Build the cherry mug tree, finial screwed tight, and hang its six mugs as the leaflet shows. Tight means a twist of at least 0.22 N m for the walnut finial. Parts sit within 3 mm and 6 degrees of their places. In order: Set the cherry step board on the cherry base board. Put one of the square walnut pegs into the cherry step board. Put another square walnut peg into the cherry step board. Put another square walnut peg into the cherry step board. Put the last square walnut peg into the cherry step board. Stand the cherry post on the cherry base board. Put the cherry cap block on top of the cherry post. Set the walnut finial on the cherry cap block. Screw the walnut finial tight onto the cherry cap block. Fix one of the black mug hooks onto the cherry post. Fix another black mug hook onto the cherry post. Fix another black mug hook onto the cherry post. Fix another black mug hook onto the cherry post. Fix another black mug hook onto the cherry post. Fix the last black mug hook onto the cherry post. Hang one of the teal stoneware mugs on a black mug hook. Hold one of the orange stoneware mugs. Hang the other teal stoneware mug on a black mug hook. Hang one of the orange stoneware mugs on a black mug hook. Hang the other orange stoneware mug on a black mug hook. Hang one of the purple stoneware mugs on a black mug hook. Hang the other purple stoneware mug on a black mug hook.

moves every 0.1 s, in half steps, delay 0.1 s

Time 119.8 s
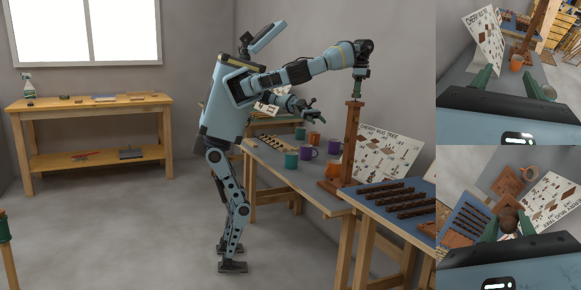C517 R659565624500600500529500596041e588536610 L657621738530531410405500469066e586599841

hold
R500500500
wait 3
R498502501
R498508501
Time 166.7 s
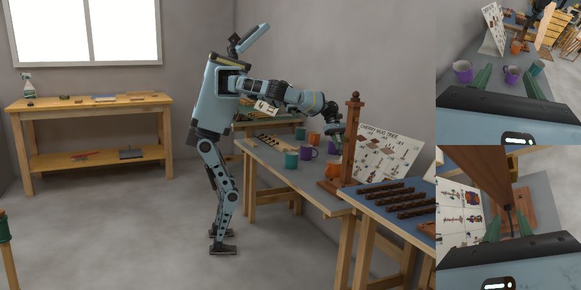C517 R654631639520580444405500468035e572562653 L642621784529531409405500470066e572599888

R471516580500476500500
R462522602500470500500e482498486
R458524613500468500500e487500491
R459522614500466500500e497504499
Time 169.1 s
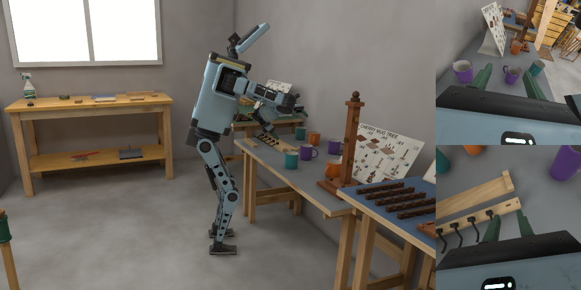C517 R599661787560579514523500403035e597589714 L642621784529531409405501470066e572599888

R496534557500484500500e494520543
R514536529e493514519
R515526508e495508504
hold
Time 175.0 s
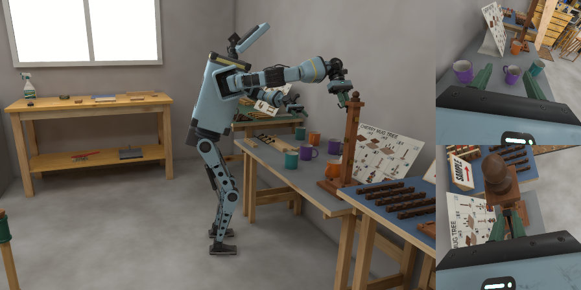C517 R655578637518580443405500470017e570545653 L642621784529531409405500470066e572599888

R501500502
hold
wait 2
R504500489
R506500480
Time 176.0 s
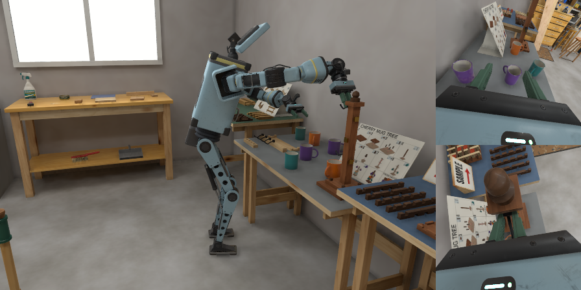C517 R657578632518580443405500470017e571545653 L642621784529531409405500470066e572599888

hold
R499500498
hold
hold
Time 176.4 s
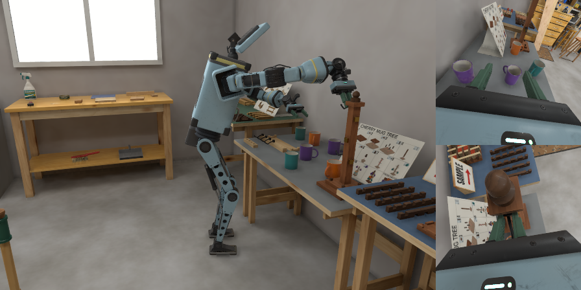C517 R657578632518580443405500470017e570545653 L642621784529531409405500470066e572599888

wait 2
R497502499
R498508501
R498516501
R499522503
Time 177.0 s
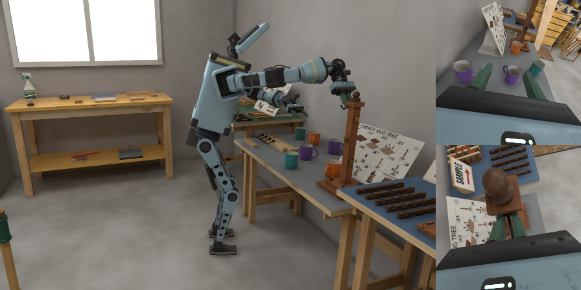C517 R656580632518580443405500470017e570546653 L642621784529531409405500470066e572599888

R499524503
R499526503
R499524503
R499514503
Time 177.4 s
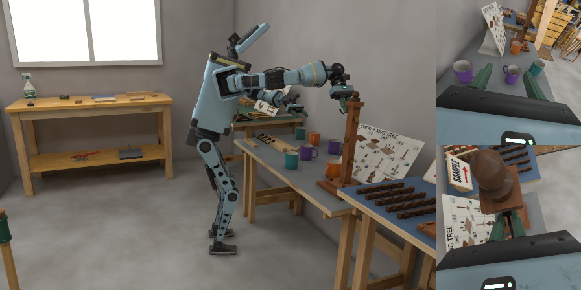C517 R656585633518580443405500470017e570548652 L642621784529531409405500470066e572599888

hold
R500504500
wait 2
R499504498501500502515
hold
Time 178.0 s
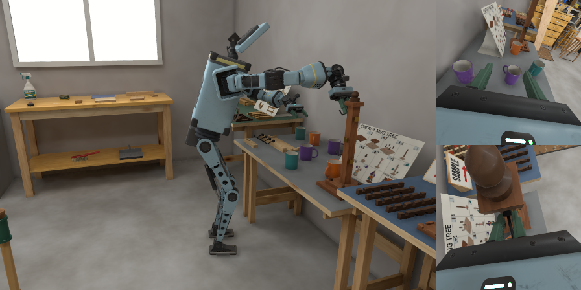C517 R656586633518580443405500470017e570549652 L642621784529531409405500470066e572599888

hold
hold
hold
hold
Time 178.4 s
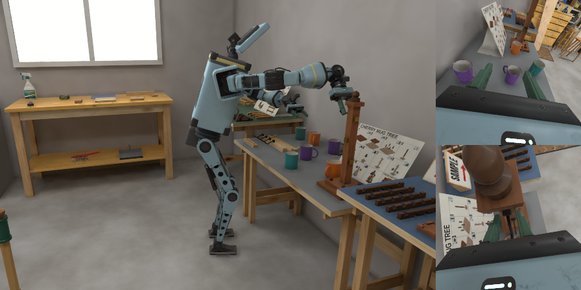C517 R656586633518581443405499470032e570549652 L642621784529531409405500470066e572599888

hold
R499490507e498488501
R498480514
R495466522
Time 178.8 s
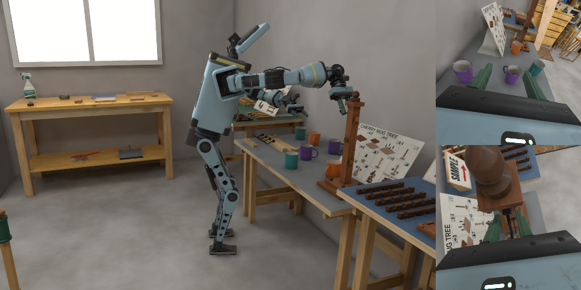C517 R656584634518580443405499470032e570547652 L642621784529531409405500470066e572599888

R491464528500498500503
R486486540500494500500
R481516553501488502500
R473536575501480502500
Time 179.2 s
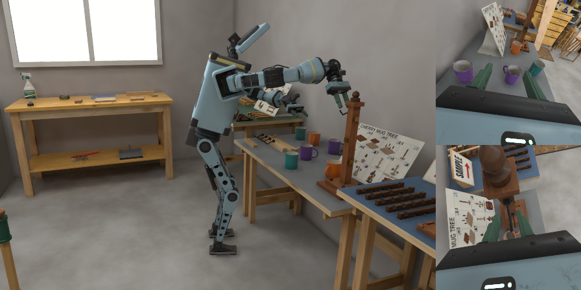C517 R653581643520581444406499465035e568546651 L642621784529531409405500470066e572599888

R466546598501474502500e479514483
R464550606504472503500e486510489
R463552608504472503500e496512495
R463554608502472504500e502514499
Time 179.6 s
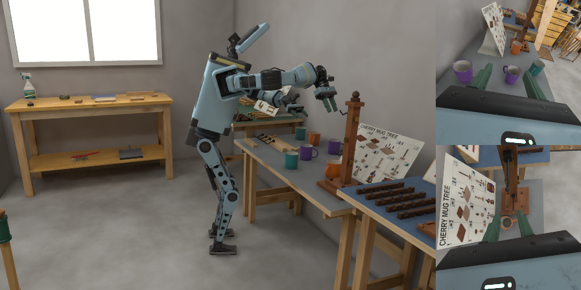C517 R645592665530581450416499446035e565549648 L642621784529531409405500470066e572599888

R463552608502472504500e512510507
R463552608502472504500e519508511
R463554608503472505500e526510517
R463552608504472505500e530512521
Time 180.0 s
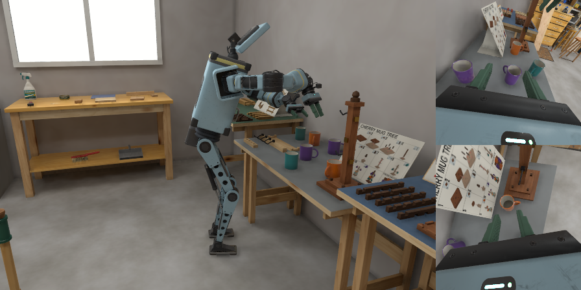C517 R637603689538583458429497430035e569552651 L642621784529531409405500470066e572599888

R463552608504472503500e538512529
R461554609502472504500e546516536
R463550608502470504500e549518543
R463548608504470503500e550518549
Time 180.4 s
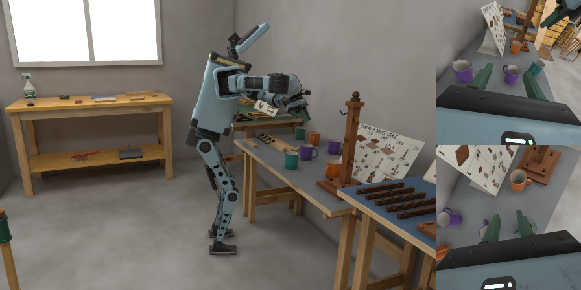C517 R629614713544584468446497416035e578555659 L642621784529531409405501470066e572599888

R461554609502472504500e554524559
R461552609502472504500e553528566
R463550608504472503500e549532572
R460552607504472503500e547536577
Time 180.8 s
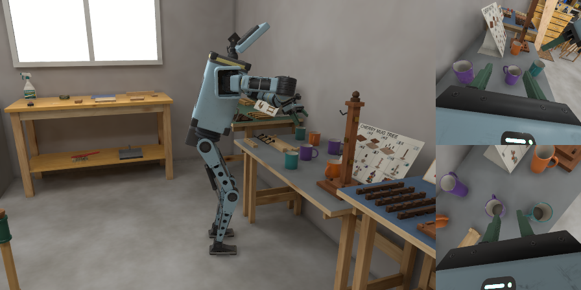C517 R620626737548585480466497406035e590561673 L642621784529531409405500470066e572599888

R460550607502470504500e544536583
R461550609502470504500e537538589
R461550609503472501500e530540592
R460552607503472501500e521542592
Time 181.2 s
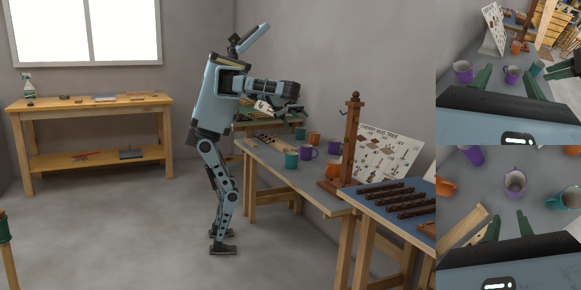C517 R611637762550586491487497401035e599569693 L642621784529531409405500470066e572599888

R460552607502472504500e515542592
R461550609502472504500e509540593
R460550607502470504500e501540592
R458550608504470503500e495538588
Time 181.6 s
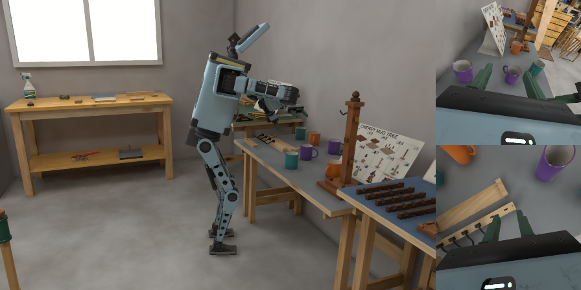C517 R603649786548588503509498400035e601578714 L642621784529531409405500470066e572599888

R459552606504472503500e488538587
R466552598502474504500e484534578
R477550584501478502500e481532567
R496550553503486501500e484528541
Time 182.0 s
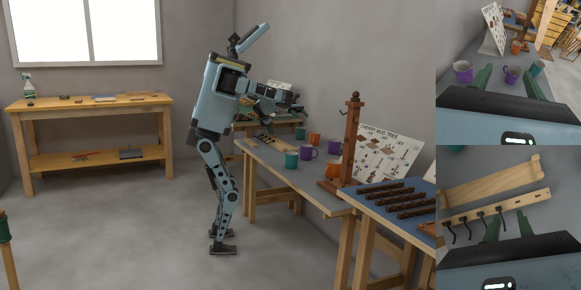C517 R595660807545588512528499404035e597586732 L642621784529531409405500470066e572599888

R511546524
R512528507
R504510500500500500500
R502500499
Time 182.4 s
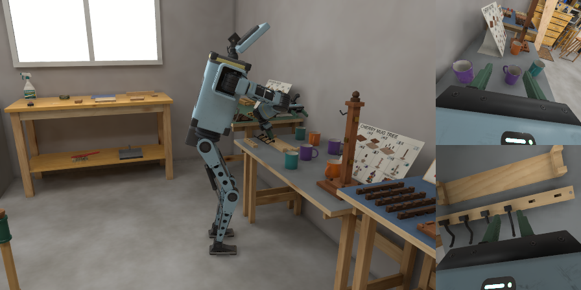C517 R597667811545588514530500405035e595590734 L642621784529531409405500470066e572599888

hold
hold
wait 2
R508518503
R516536506499500498500
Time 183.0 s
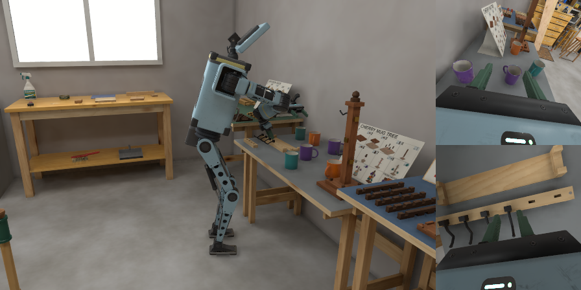C517 R597668811545588514530500405035e595590734 L642621784529531409405500470066e572599888

R515534504
R510520502
R507508501
hold
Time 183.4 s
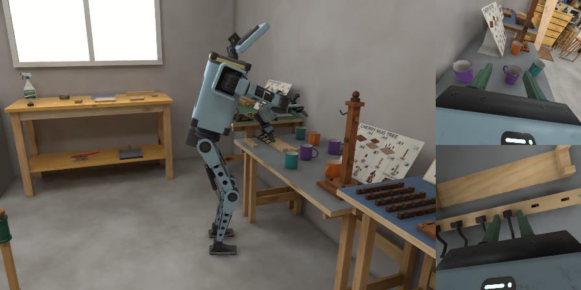C517 R600673811545588514530499405035e594593735 L642621784529531409405500470066e572599888

R500500500
R498500501500500500465
hold
R500500500
hold
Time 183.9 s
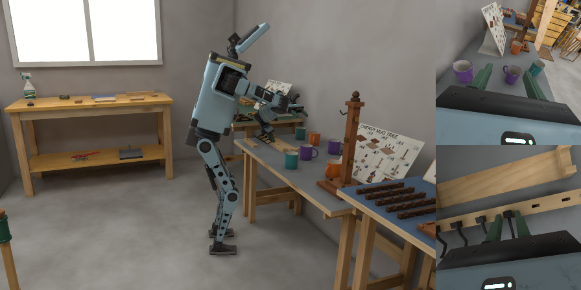C517 R600673812545588514530499405018e594593735 L642621784529531409405500470066e572599888

hold
hold
R500486500e506486499
R500468500e510476498
R500446500e514468493
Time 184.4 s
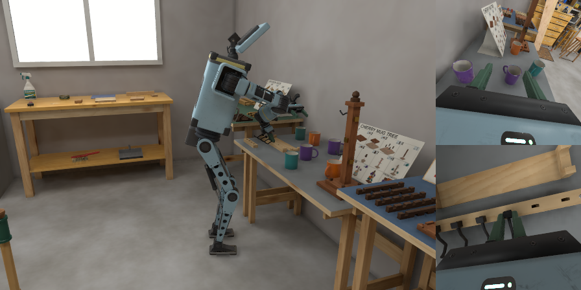C517 R600671812545588514530500405017e595591735 L642621784529531409405500470066e572599888

R502438495e516464488
R506452475e518468472
R512470450e516474450
R517474419e518472421
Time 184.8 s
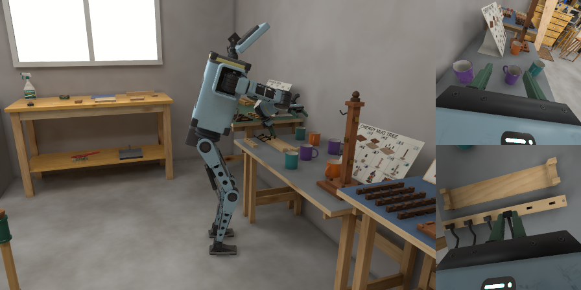C517 R601660808545588514530500405017e598584729 L642621784529531409405500470066e572599888

R521468395e518464397
R523468385e510458385
R523466385e498456384
R524464387e487452382
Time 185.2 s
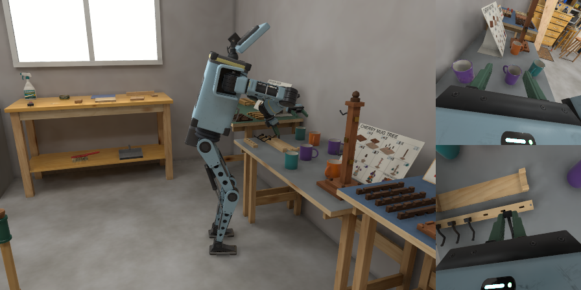C517 R605653785545588514530500405017e600575704 L642621784529531409405500470066e572599888

R524468387e477454380
R524466387e465452379
R521466386499500503500e453452381
R524464387e439452385
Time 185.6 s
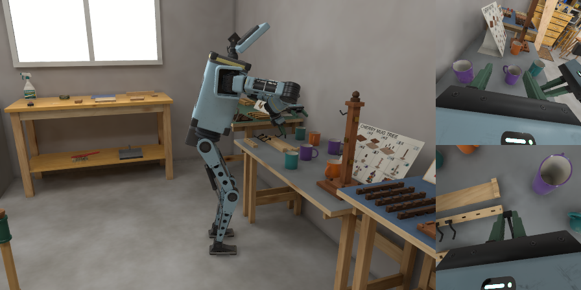C517 R611646759545588514530500405017e592565678 L642621784529531409405500470066e572599888

R523468385e426456391
R524466387e417460400
R524466387
R524468387e396490412
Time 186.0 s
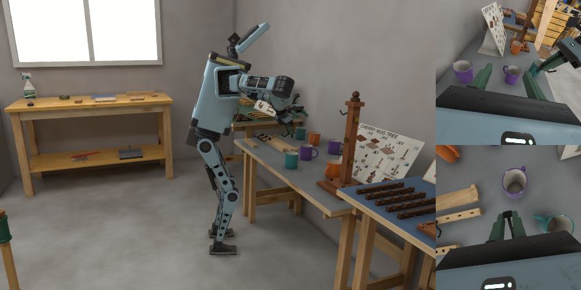C517 R616638734544589514531500405017e574556655 L642621784529531409405500470066e572599888

R524466387
R526466386
R526466386
R526466386
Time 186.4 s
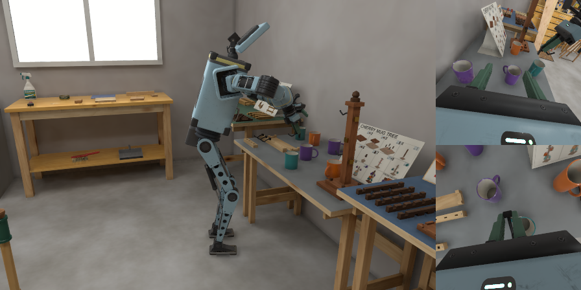C517 R621631709544589514530500405017e551556641 L642621784529531409405500470066e572599888

R525466384
R525468384
R524466387
R524466387
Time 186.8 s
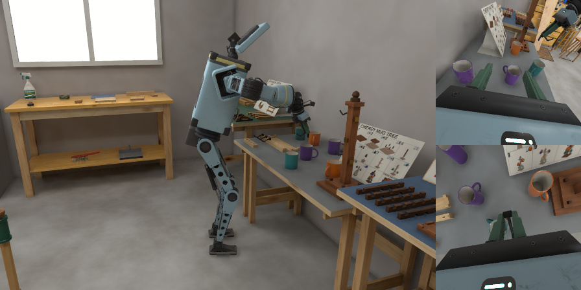C517 R626623683543589514530500405017e536558636 L642621784529531409405500470066e572599888

R525466384498500501500
R525468384
R525468384
R525468384
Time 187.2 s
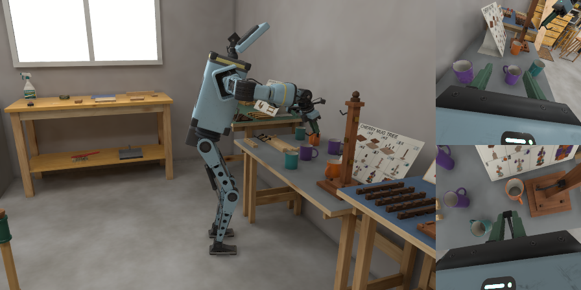C517 R632616658543589514530500405017e532559636 L642621784529531409405500470066e572599888

R525466384498500501500
R524466387
R525466389e538482506
R528472405e549478510
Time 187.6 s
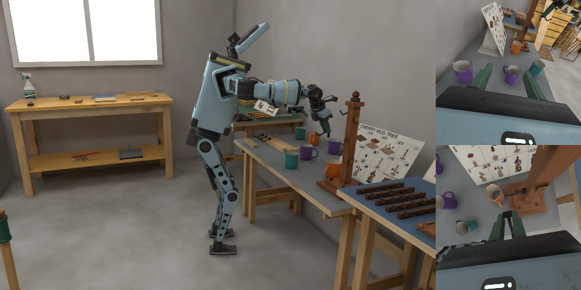C517 R637608633542589514530501405017e538556637 L642621784529531409405500470066e572598888

R533476429e558478515
R538488464e557482517
R540494492
R526500503
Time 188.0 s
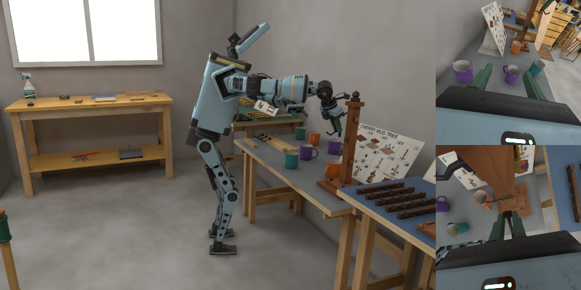C517 R644604620543589514531500405017e549552640 L642621784529531409405501469066e572598888

hold
hold
hold
hold
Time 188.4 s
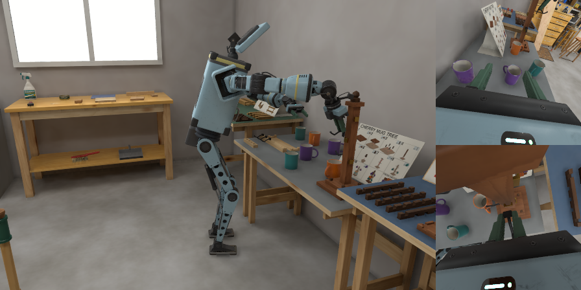C517 R646604620543589513530500405017e550552641 L642621784529531409405500470066e572599888

hold
hold
hold
R512498503
R525498506
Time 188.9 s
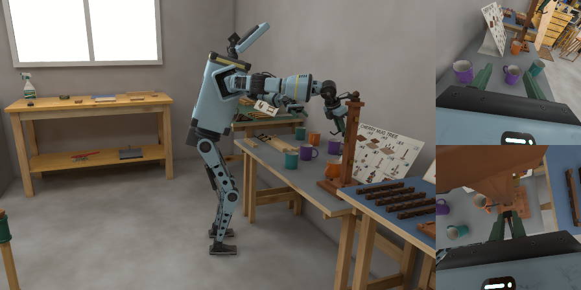C517 R647604621543589513530500405017e551552641 L642621784529531409405500470066e572599888

R528498507
R525500506
R515500504
hold
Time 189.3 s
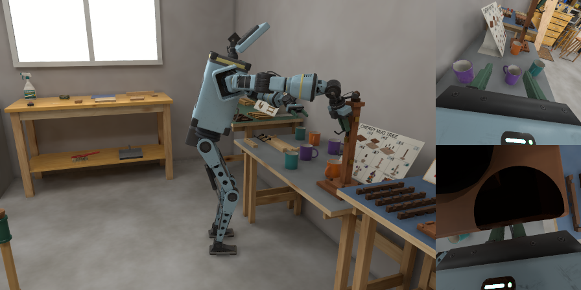C517 R652604622543589513530500405017e557551644 L642621784529531409405500470066e572599888

hold
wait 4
R500508500
R500518500
R498522501
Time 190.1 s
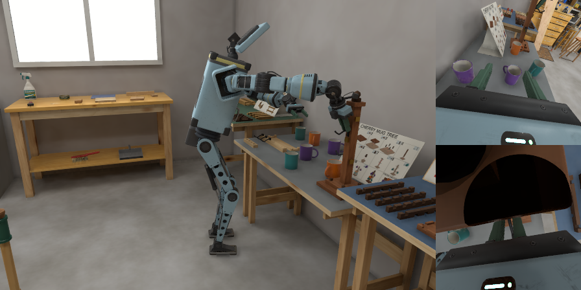C517 R652605622543589513530500405017e557552644 L642621784529531409405500470066e572599888

R497524499
R497528499
R497526499
R497516499
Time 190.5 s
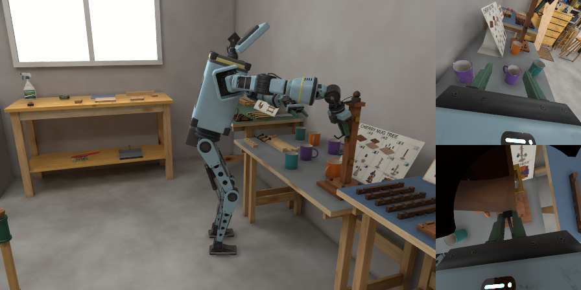C517 R652611622543589513530500405017e557554643 L642621784529531409405500470066e572599888

hold
hold
hold
R500506500501500502515
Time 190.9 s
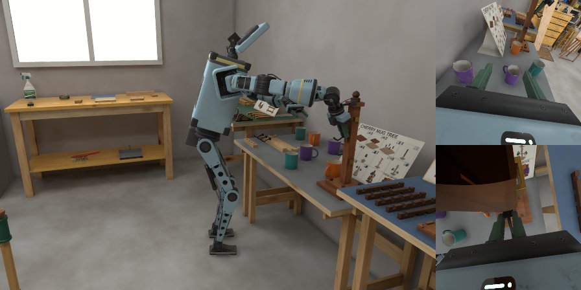C517 R652611622543589513530500405017e557554643 L642621784529531409405500470066e572599888

hold
hold
hold
hold
hold
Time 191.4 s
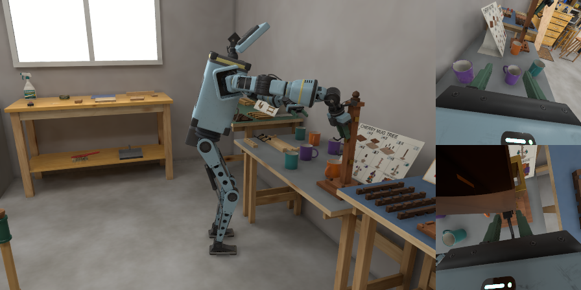C517 R652612622542589514530500405032e557554644 L642621784529531409405500470066e572599888

hold
R495488498
R489476496
R482464495
R479458499500500500503
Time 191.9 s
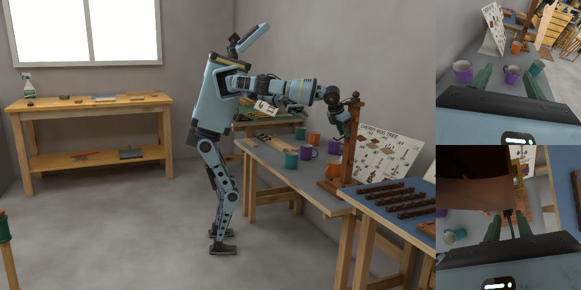C517 R650608621542590514530500405032e554553642 L642621784529531409405500470066e572599888

R481478520e467488487
R481504549499500498500
R477522577501500497500
R471526598
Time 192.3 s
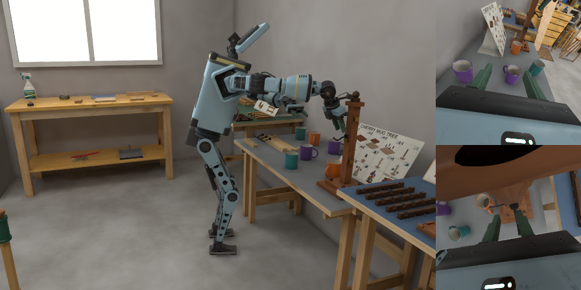C517 R646606628543589513530499405035e545553639 L642621784529531409405500470066e572599888

R467530608501500497500
R465530614503500496500
R465530614503498496500
R465532614
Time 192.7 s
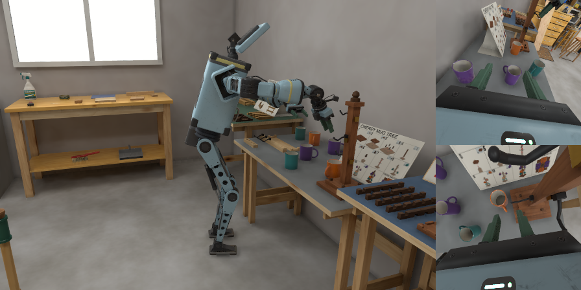C517 R639612652545588514530500405035e536557636 L642621784529531409405500470066e572599888

R465532614503500496500
R465532614
R464532612
R465530614502498499500e529492504
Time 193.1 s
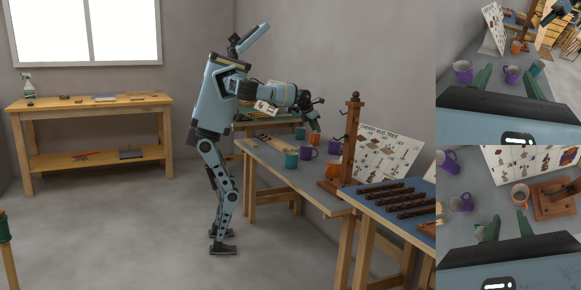C517 R631619677547587514530500405035e536558636 L642621784529531409405500470066e572599888

R466530611503500496500
R466530611503500496500
R464534612
R466532611501500497500
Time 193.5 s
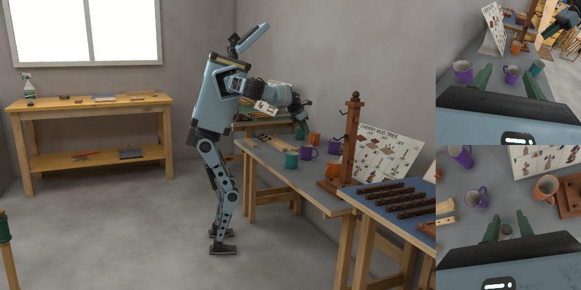C517 R623627702549586515530500405035e548557640 L642621784529531409405500470066e572599888

R466532611
R464532612503500496500
R466530611e599522564
R465530609e601528578
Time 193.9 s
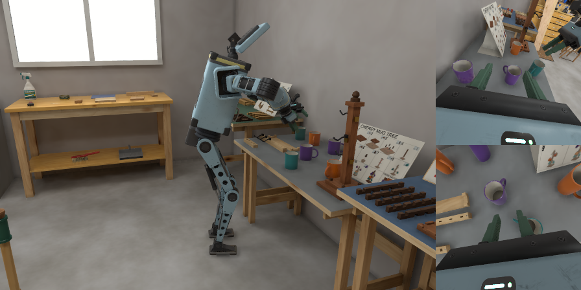C517 R616634727551584516530500405035e569561651 L642621784529531409405500470066e572599888

R466532611501500497500e597538589
R466532611503500496500e590548601
R468532610e578552609
R465532609501500497500e564556618
